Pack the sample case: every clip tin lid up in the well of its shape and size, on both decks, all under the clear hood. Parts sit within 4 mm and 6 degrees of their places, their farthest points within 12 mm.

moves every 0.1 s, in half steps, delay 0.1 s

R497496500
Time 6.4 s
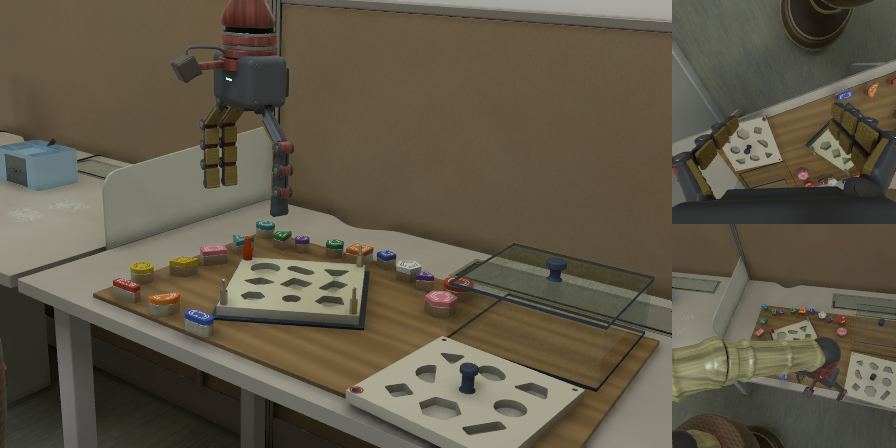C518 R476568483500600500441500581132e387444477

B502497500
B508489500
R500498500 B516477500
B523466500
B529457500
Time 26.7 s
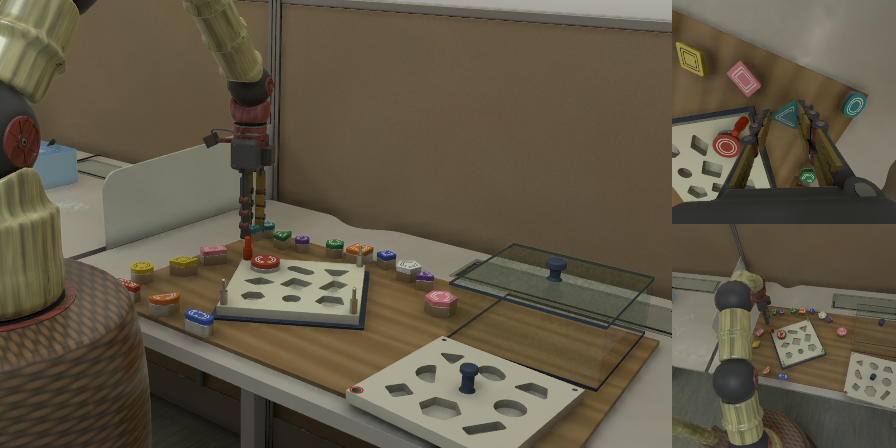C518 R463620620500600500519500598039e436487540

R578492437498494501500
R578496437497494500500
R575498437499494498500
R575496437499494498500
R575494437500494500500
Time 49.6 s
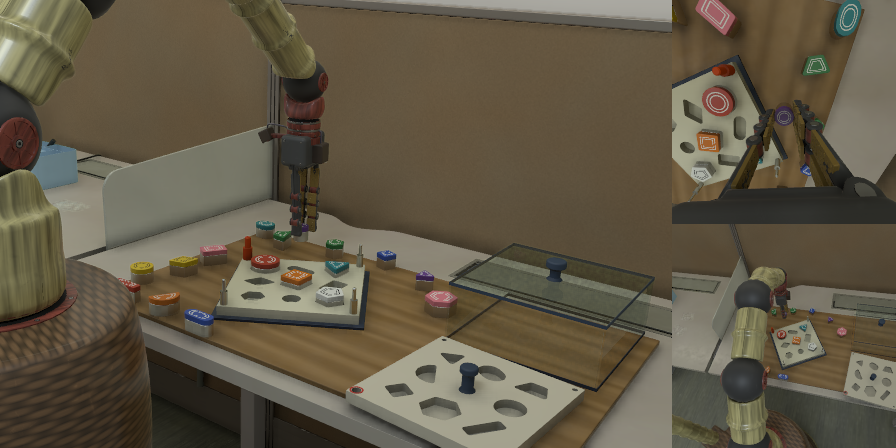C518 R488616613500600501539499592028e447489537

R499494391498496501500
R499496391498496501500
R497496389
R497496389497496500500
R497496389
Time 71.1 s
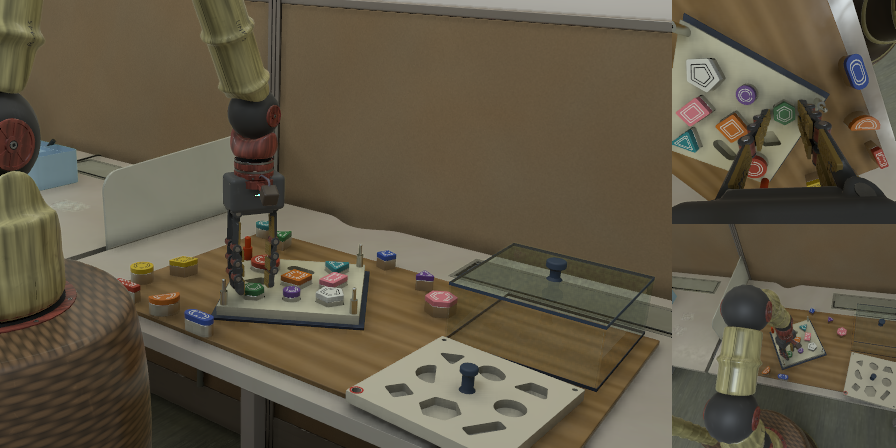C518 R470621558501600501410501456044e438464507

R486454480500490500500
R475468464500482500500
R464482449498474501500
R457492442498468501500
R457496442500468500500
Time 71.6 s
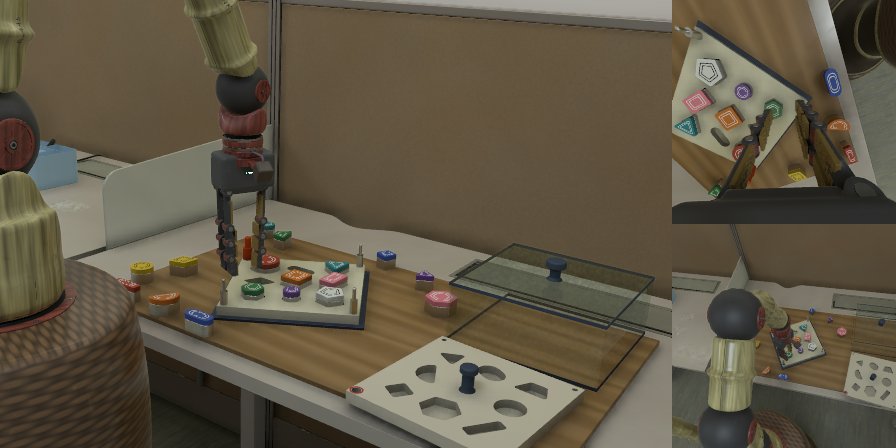C518 R466613551501600501416501445037e434458500

R458498441500468500500
R458500441500468500500
R461508445498470501500
R466520453498474501500e500498503
R477530467498482501500e511508519
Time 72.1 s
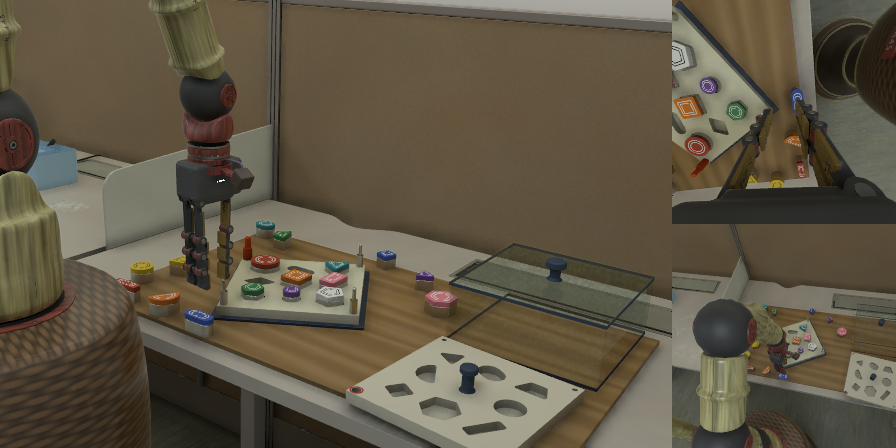C518 R455613537501600501435501424037e428454492

R488534484
R495530493500498500500
R498518497
R499506496
hold
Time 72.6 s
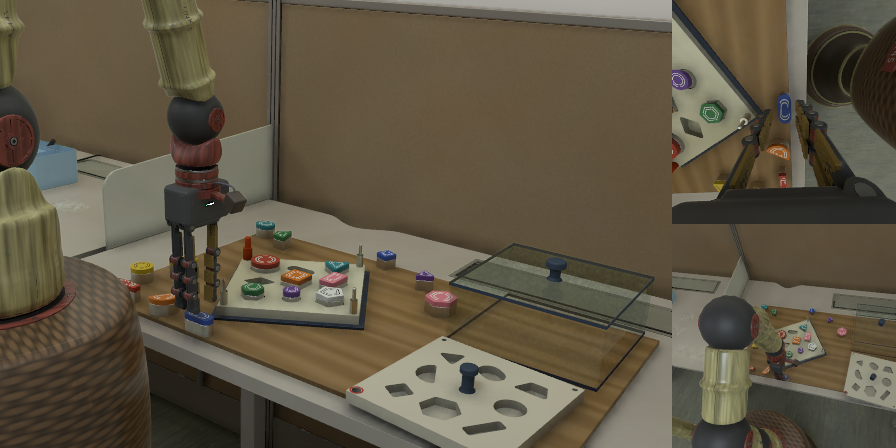C518 R452621533500600500442500419037e430457496

hold
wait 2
R499498498
hold
R500498500
hold
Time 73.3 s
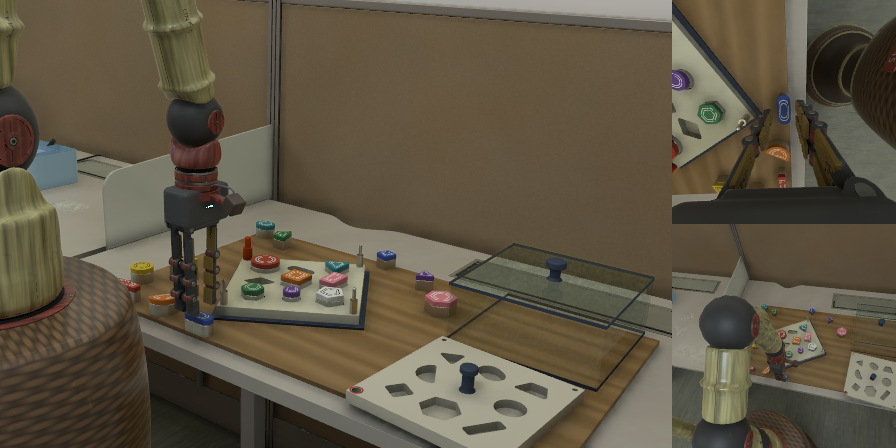C518 R452622533500600500442500419037e430457497

R499496498
hold
R499498498
R500506497
R499516496
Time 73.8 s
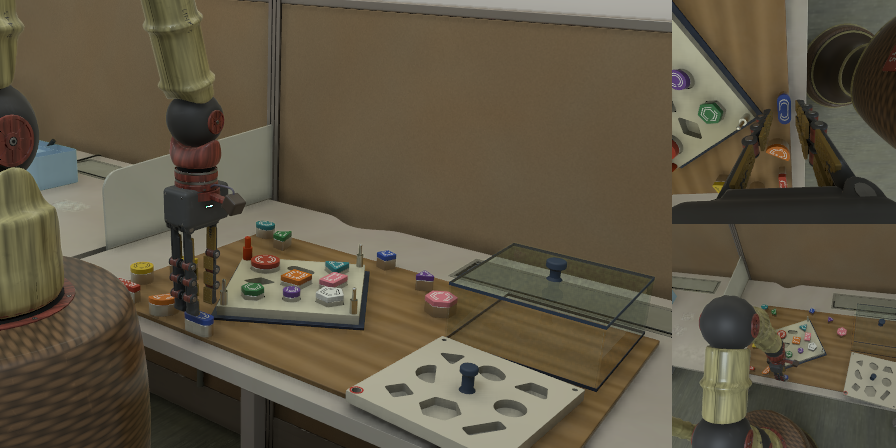C518 R452622533501600500442501419037e430457497

R499522496
R498520497
R499516498
R499510498500500500481
R500506497
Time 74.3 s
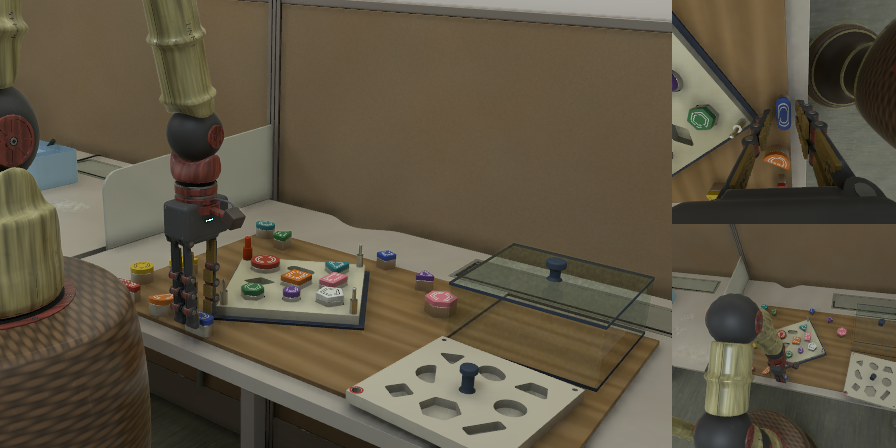C518 R452628533500600500442500419036e433461501

R500502497
hold
hold
hold
hold
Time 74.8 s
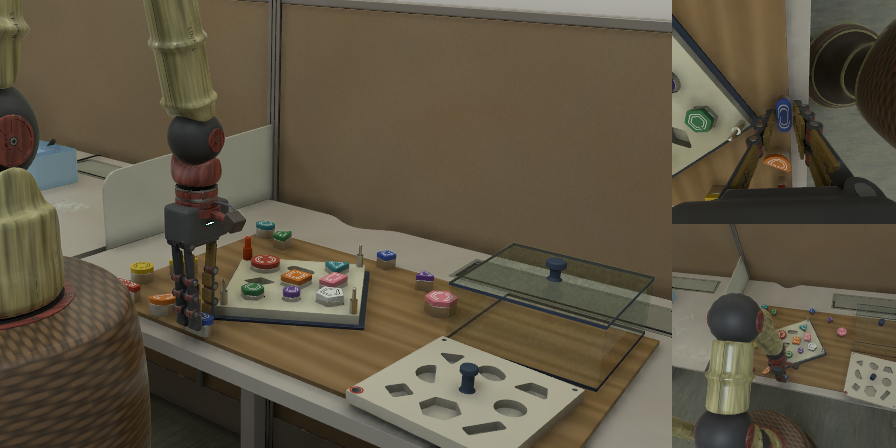C518 R452628533500600500442500419023e433461502

hold
hold
R499488498501500502493
R499476498501500502504
R500458497
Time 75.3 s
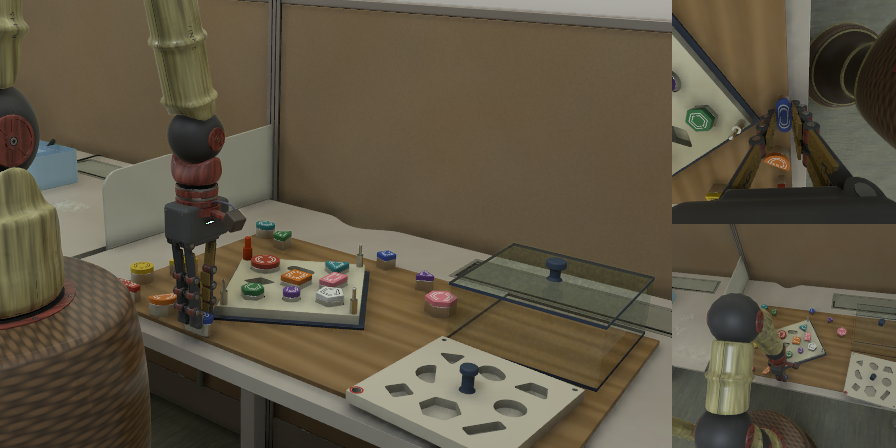C518 R452627533500600500442500419023e433461501

R502444499
R507434510
R516434523
R530442542499498498500
R542456559
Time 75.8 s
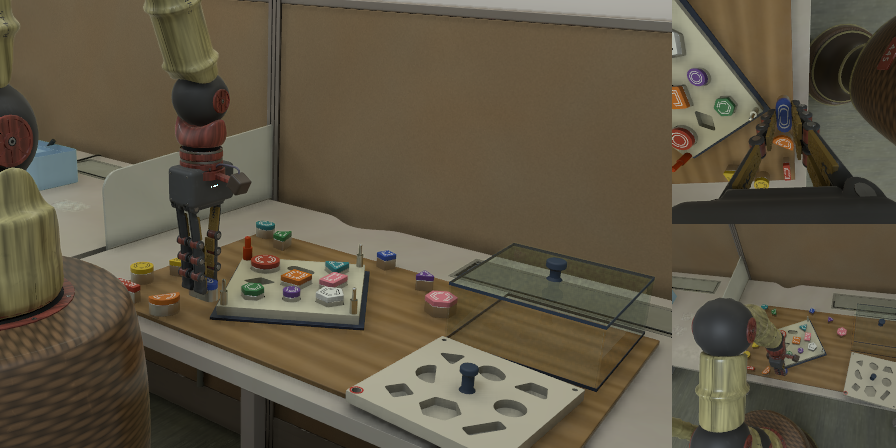C518 R454613536500600501442500419023e428453493

R548474571
R550488575
R550496575
R550496575
R549496573502498499500
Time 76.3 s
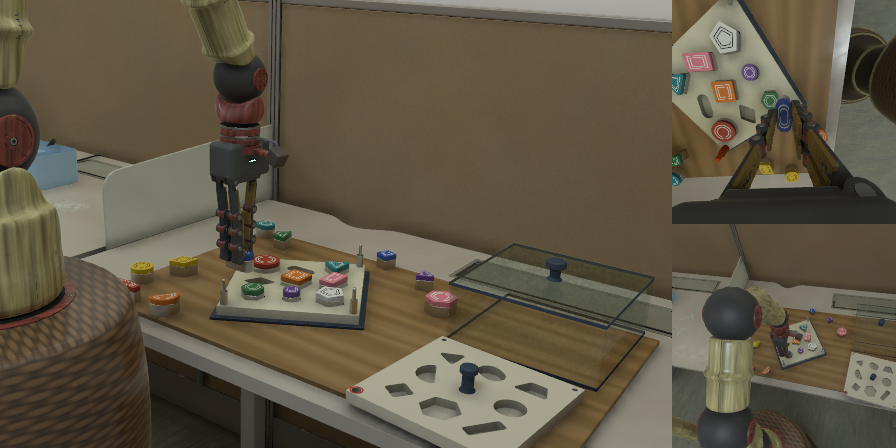C518 R466609555500600499442499418023e433456500

R549498573
R552502573
R552506573
R549520573
R548532571502498499500
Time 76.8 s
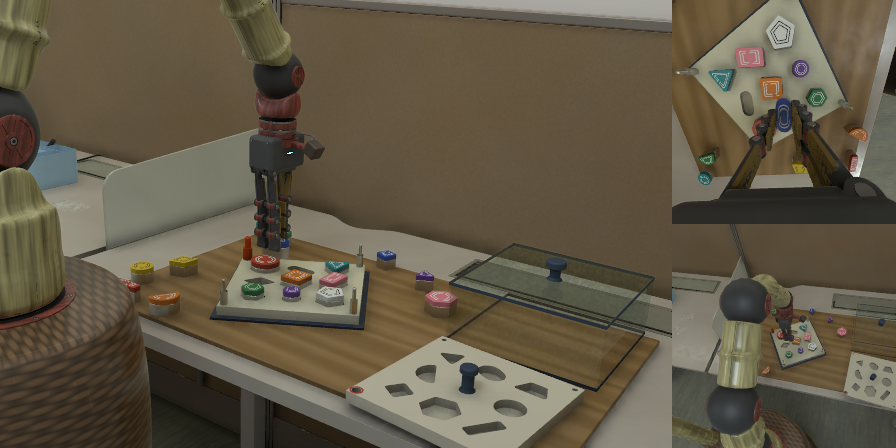C518 R480610575500600499443499418023e441464512

R543542565
R538540554
R524532534
R512518516
R503506505
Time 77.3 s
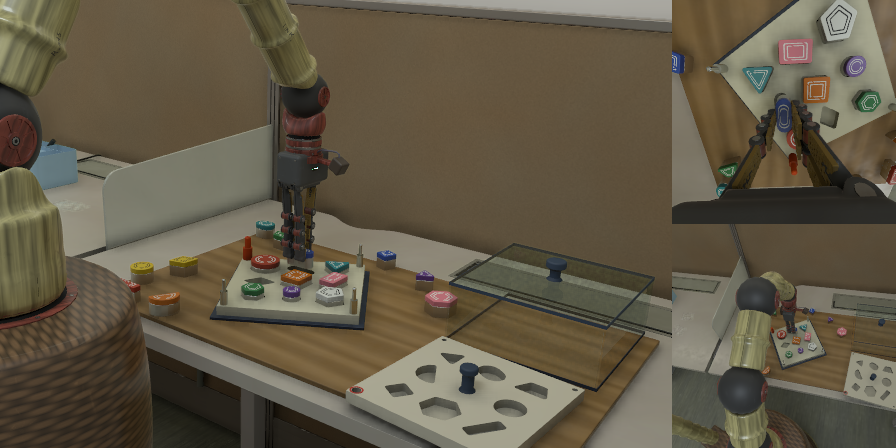C518 R489620590500600499444499417023e449478525

hold
hold
hold
R500500497
R499502496
R498506497
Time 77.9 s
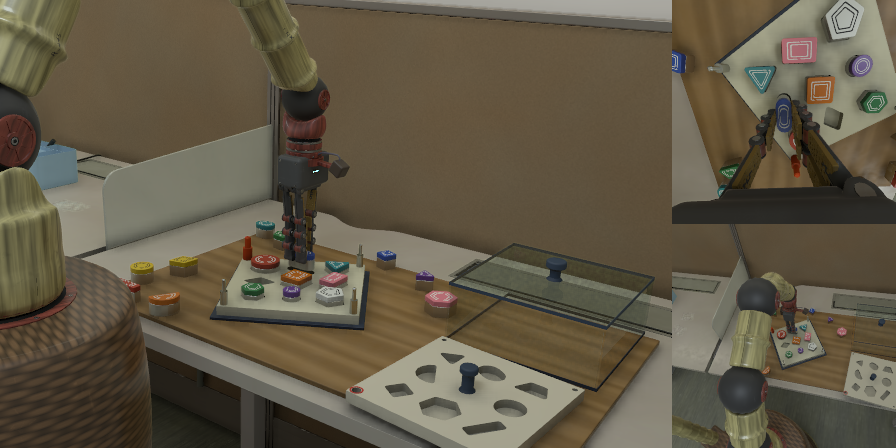C518 R489621590500600500444500417023e449479526

R498508497
R499508498
R500508497
R500506497
R500508497502500499500
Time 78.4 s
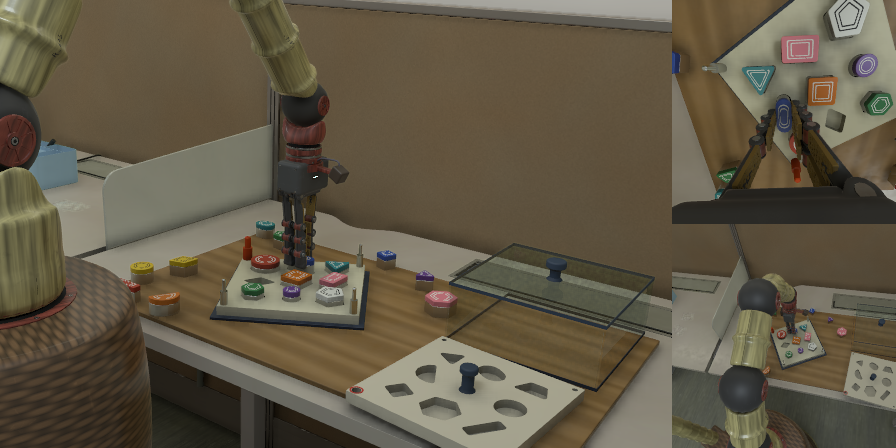C518 R489624590500600500444500417023e450480527

R499506498502500499510
R498504497500500500509
hold
R500496497
hold
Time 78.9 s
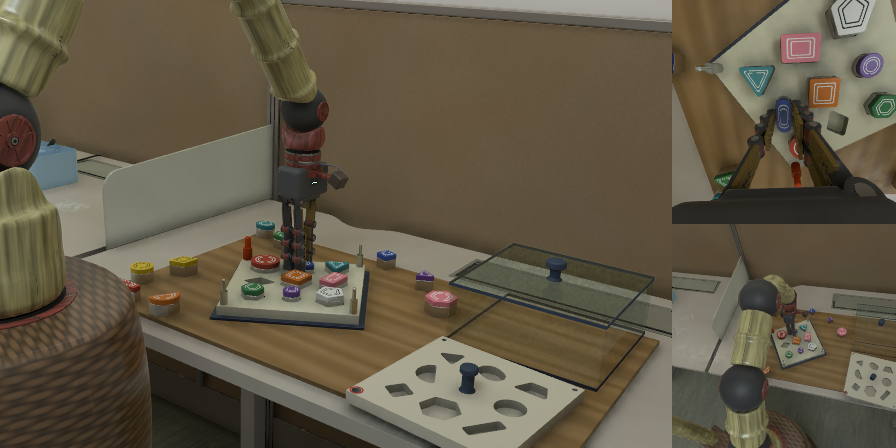C518 R489626590501600500444500417029e450482527

hold
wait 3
R499486498
R499474498
R499458498
R493450497500498500513
